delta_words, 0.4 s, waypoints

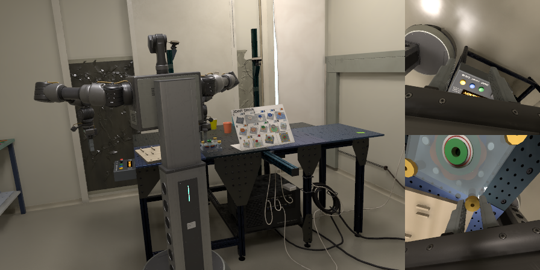R -29 489 2148, 0 100 0, 83 0 -56, 24. L -693 426 1882, 2 100 0, -44 1 90, 60. Base. Camera 574, -1 20 98, 100 7 0

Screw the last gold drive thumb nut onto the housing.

R down 7 away 1 tipaway 0 close 11 L right 0 B500500500
